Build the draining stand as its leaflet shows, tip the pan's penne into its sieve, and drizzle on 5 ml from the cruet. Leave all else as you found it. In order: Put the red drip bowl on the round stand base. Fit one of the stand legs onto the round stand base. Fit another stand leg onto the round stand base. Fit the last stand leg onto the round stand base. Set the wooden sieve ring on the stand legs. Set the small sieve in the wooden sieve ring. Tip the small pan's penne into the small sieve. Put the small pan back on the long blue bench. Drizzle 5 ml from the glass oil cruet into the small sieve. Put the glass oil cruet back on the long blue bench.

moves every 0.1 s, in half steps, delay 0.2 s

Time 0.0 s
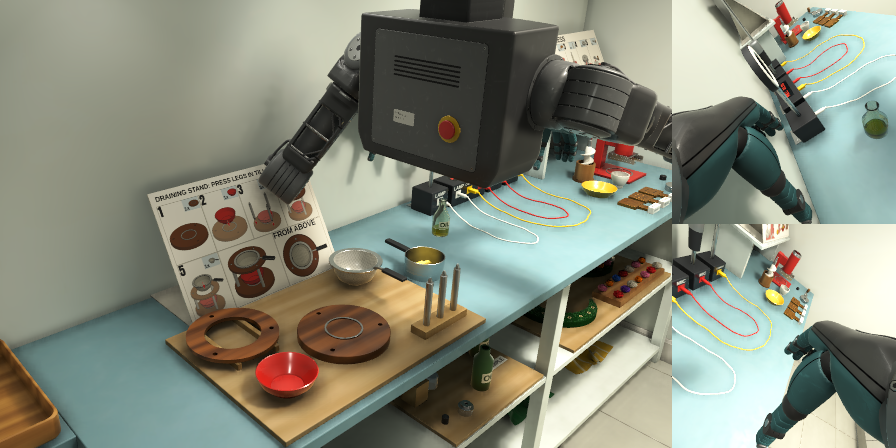C524 R636626629500600500573500568096t515488623i521606624m504606625r487607622e674589541 L537637678500600501427501431096t515512623i521394624m504394625r487393622e472626594

hold
R500496500 L500496500
R500488500e500488500 L500488500e500488500
R500476500e500476500 L500478500e500476498
R500466500e500466500 L500468500e500464498
R500458500e500460500 L500458500e500460502
R500448500e500454502 L500448500e499458506
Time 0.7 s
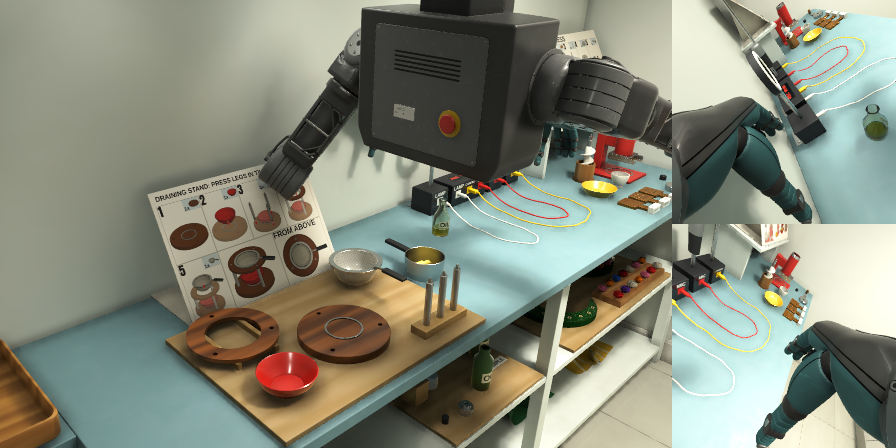C524 R636619629500600500573500568096t515488623i521606624m504606625r487607622e674584541 L537631678500600500427501431096t515512623i521394624m504394625r487393622e472622595

R500452500e500456502 L500452500e499458504
R500456500e500458502 L500456500e500460502
R500462500e500460500 L500460500e500460500
R500460502e500460500 L500460500e500460500
R500460500e500460500 L500460500e500460500
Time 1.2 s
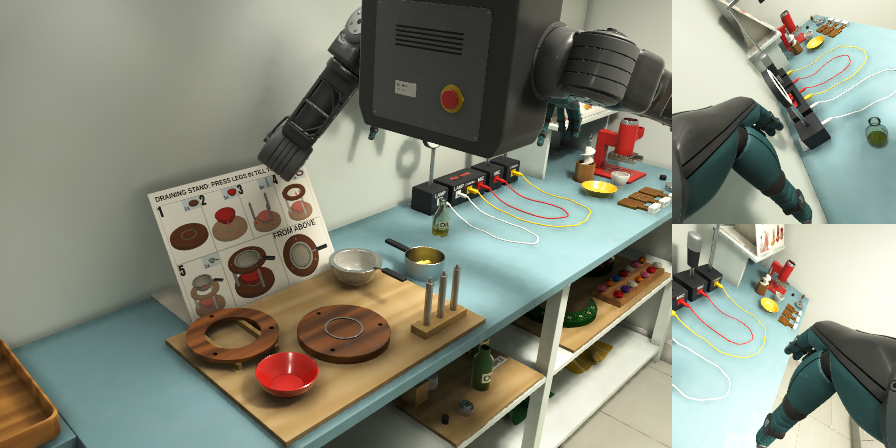C524 R636607629500600500573500568096t515488623i521606624m504606625r487607622e674573541 L537619678500600501427501431096t515512623i521394624m504394625r487393622e472611595

R500460500e500460500 L500460500e500460500
R500460500e500460500 L500460500e500460500
R500462500e500462500 L500462500e500460498
R500462500e500460500 L500462500e500460500
R500460500e500460500 L500460500e500460500
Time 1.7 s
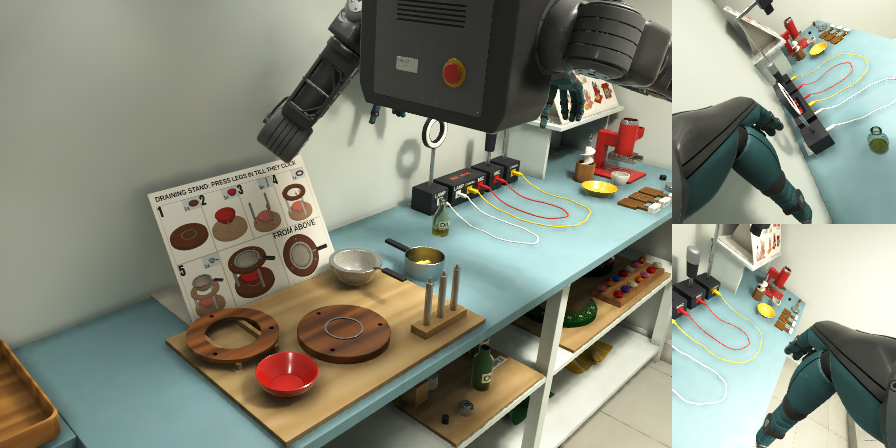C524 R636597629500600500573500568096t515488623i521606624m504606625r487607622e674562541 L537609678500600501427501431096t515512623i521394624m504394625r487393622e472600596

R500460500e500460500 L500460500e500460500
R500462500e500462500 L500462500e500460498
R500462500e500462500 L500462500e500460498
R500462500e500460500 L500462500e502460500
R500460500e500460500 L500460500e500460500
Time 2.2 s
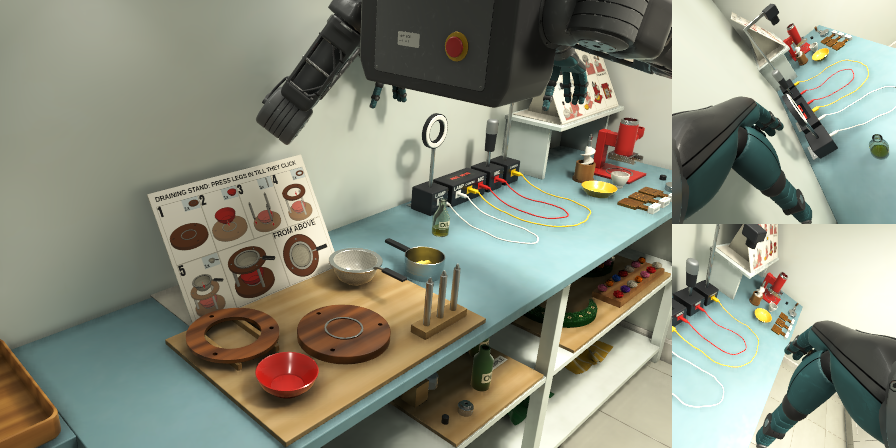C524 R636587629500600500573500568096t515488623i521606624m504606625r487607622e674551541 L537598678500600501427501431096t515512623i521394624m504394625r487393622e472589595

R500462500e500462500 L500464500e500460498
R500472500e500464498 L500472500e501460494
R500484500e500476498 L500484500e503472493
hold
hold
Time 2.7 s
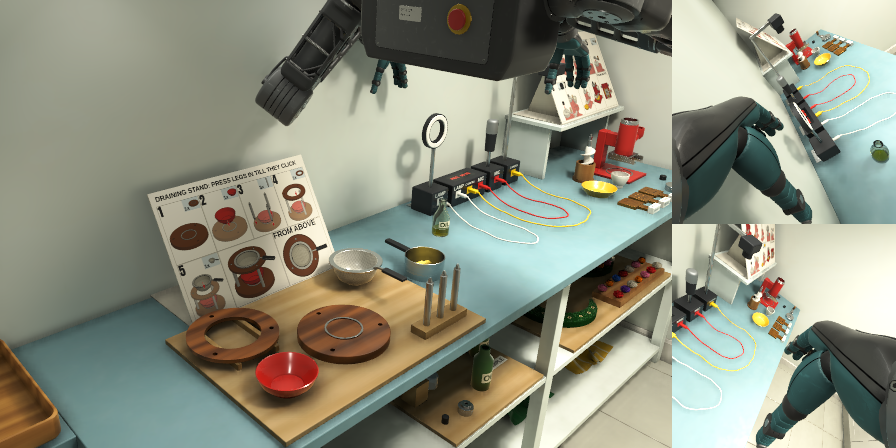C524 R636578629500600500573500568096t515488623i521606624m504606625r487607622e674542541 L537590678500600500427501431096t515512623i521394624m504394625r487393622e472579594

hold
R500498500
hold
Li500499500
Lt500505498i500493497m500497498r500499500
Lt500513494i500487493m500489494r500493496
Lt501519489i500481488m500486491r500487492
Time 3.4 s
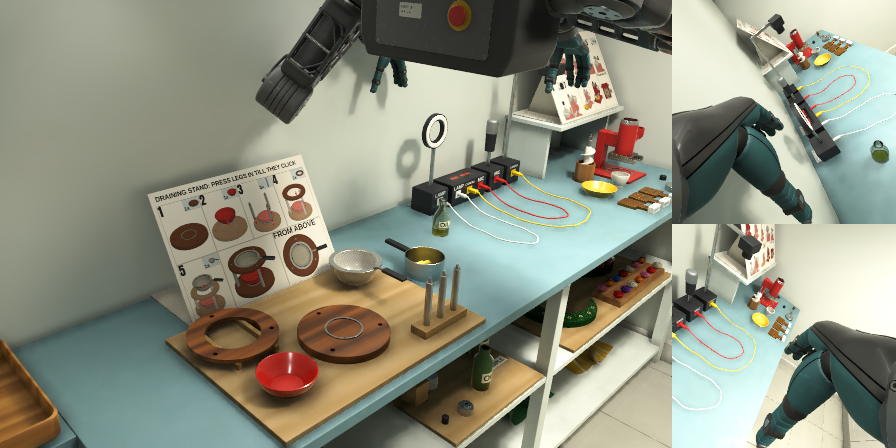C524 R636578629500600500573500568096t515488623i521606624m504606625r487607622e674542541 L537590678500600501427501431096t515513623i521393624m504393625r487393622e472579594

Lt501519487i500482487m500480486r500485489
Lt498511490i500488489m500486489r500485488
Lt498505494i500493493m500491493r500490492
Lt498502497m500497497r500493494
Lt500501498
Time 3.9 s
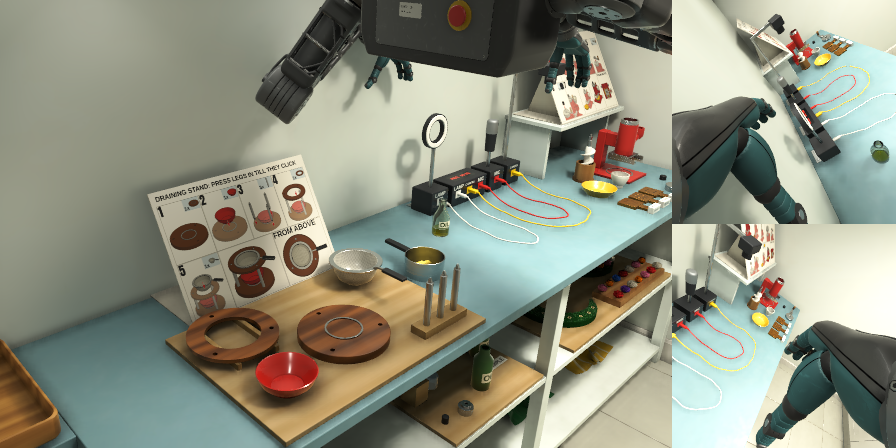C524 R636578629500600500573500568096t515488623i521606624m504606625r487607622e674542541 L537590678500600501427501431096t514535608i521371609m504371609r487373607e472579594

Lt501501499
Ri501500500r500495501
Rm501500500r500472499
Ri502500500m502500500r501440477
Rr502443452
Rr506469452
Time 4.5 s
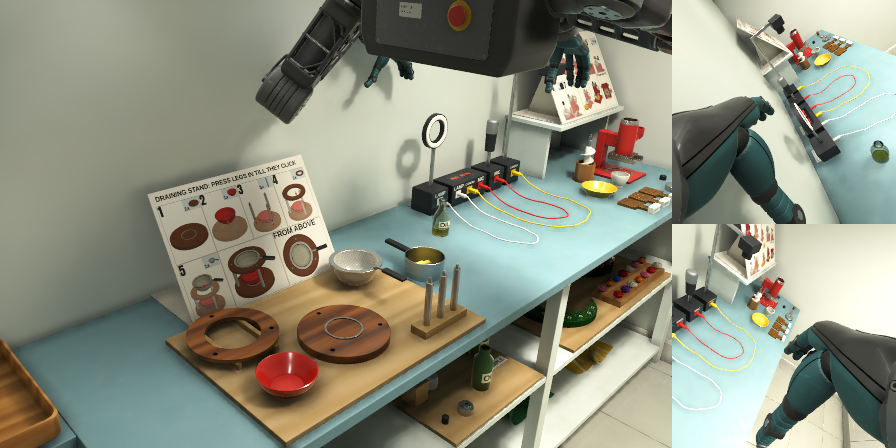C524 R636578629500600500573500568096t515488623i522605624m505606625r484572618e674542541 L537590678500600501427501431096t515537606i521370607m504369608r487369604e472579594

Rr502493469
hold
Rr500500495
R498504499t500509501i500488501m500491500 L501502496500502500500t500494506i500507505m500510508r500509508
R492514494500496500500t500512501i500485501m500488500 L503508487500506500500t500490508r500510509
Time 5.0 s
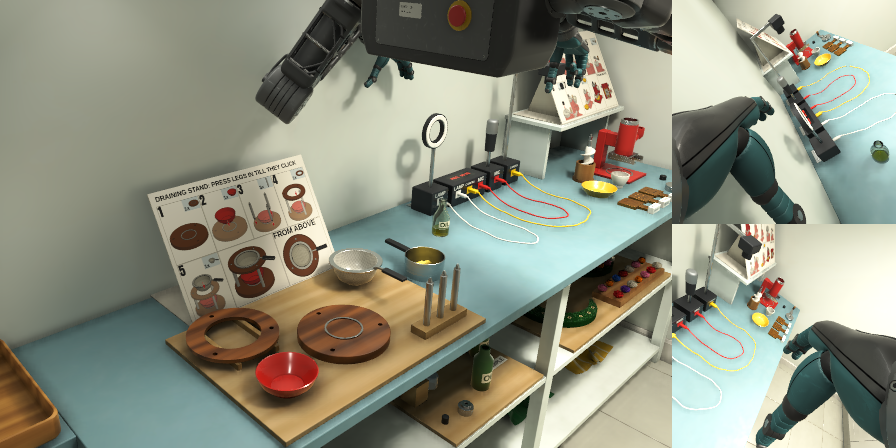C524 R636578629500600500573500568096t515488623i523606624m506606625r490540567e674542541 L537590678500600501427501431096t515537606i521370607m504369608r487369604e472579594

R485532487500492500500t500514501i501487500m500488500 L506520474500512500500t500493506i500506505m500505504r500505504
R477556479500488500500t500512500i501489500m500488500 L510536456500520500500t500498502i500504504m500503503r500503502
R468574470500482500500t500513500i500488500m500488500 L514548439500528500500t500499500i500504503m500501501
R463586464500478500500t500512500i500488500m500488500e499530467 L516556428500534500500t500499500
R458590461500478500500t500511500i500488500m501488500e499528467 L517560424500536500500t500498501m500501500
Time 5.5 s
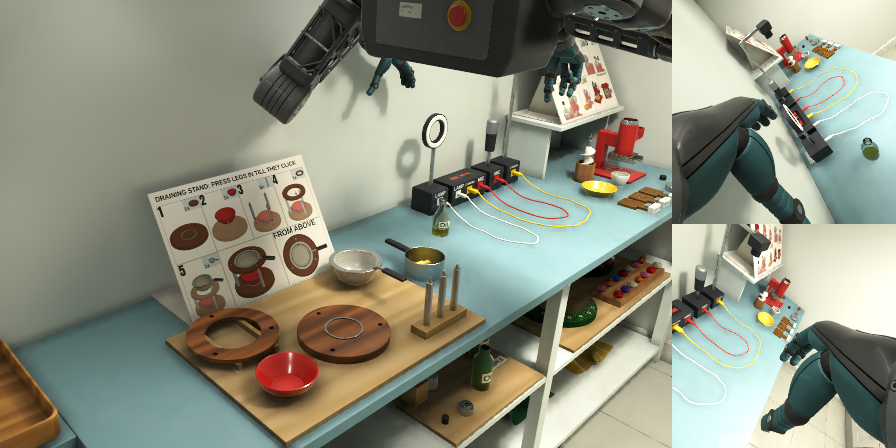C524 R632587626500600500568500573068t515505624i524586625m506589625r490540566e674547537 L538596671500600501420500441096t515529614i521378614m504378616r487378612e471576585

R457588457500478502500t500510500i500495500m501488500e496530464 L519560424500536500500t500499500e470460458
R456584451500476502500t500509500i500495500m500495500e497528462 L519560424498536499500t500495503i500506503m500504502
R454578443500474500500t500502500i500497500m500495500 L517562424498538499500t500500499i500499500m500500501
R454572437500474500500t500503500i500497500 L519562424500536500500t500501500i500499500m500499500
R453568431500474500500t500506499i499496499m500495499r500500499 L519560424500536500500t500502499i500497499
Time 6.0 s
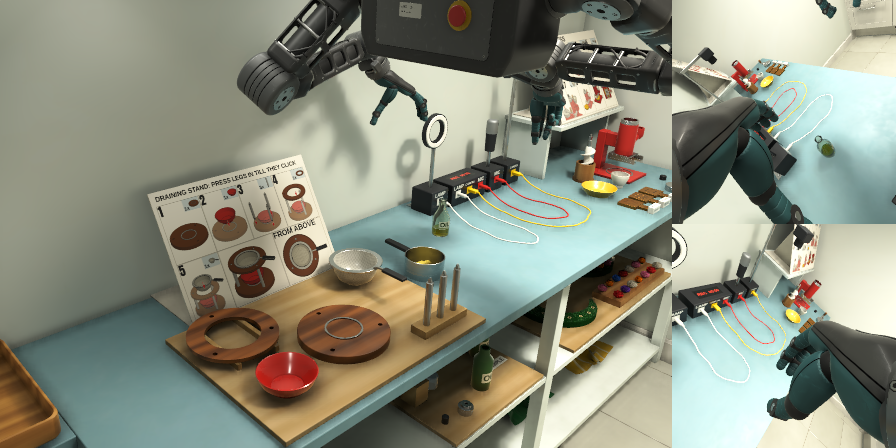C524 R620611614500600500551500586037t515521624i524573625m506574625r490540566e673554527 L543612650500600500404500471096t515524616i521383617m504381617r487379613e464567574

R452562425500474500500t500502500i500499500m500499500r499500500e500516455 L519560424500536500500
R451552421500472502500e502510454 L517560424500536500500
R456546416500472502500e501508451 L517562424500536498500
R454538410500474500500e500508449 L517562424498538499500
R454532408500474500500r501500500e499504451 L518558426498536500500
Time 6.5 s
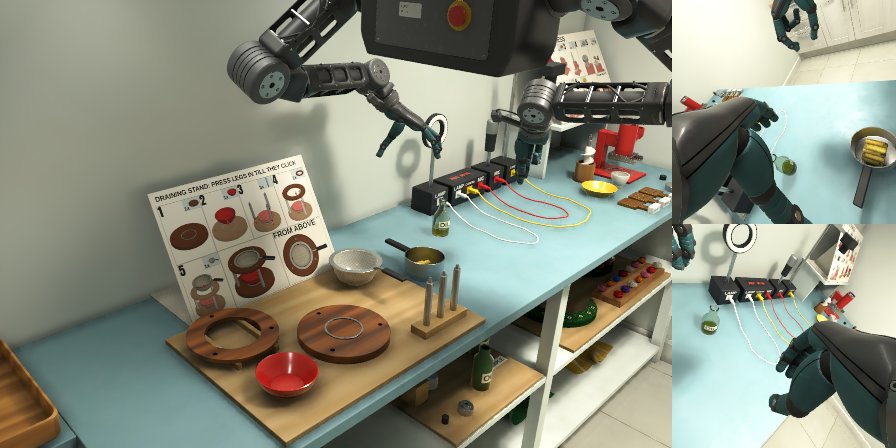C524 R608627594500600500527500596031t515524624i524570625m507570625r489540566e672559515 L548629629500600501400500505096t515526615i521380616m504380617r487379613e460562573

R455526406500474500500e499502451 L519552432500532500500
R458522407500474500500e499500451 L515546441500528500500e496508528
R459518413500476502500e498500455 L509532459500520500500e494506528
R465516428500480500500e494502458 L506518480500510500500
R477512448500486500500e490504457 L504506491
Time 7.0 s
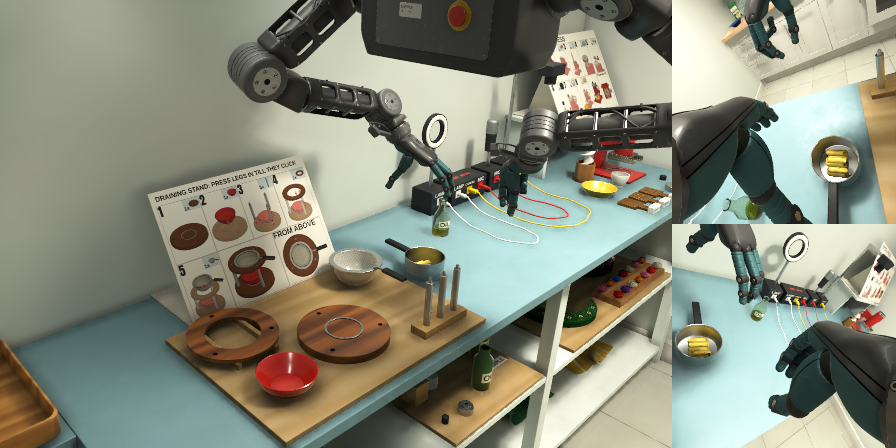C524 R595635569500600500503500600032t515523625i524570625m507570625r490540566e672560502 L553643611500600500406500534096t515526615i521380616m504380617r487379613e460564579

R487506470e489506463
R495502489498498500500e493504481
L500500500
L500500500500502500500
hold
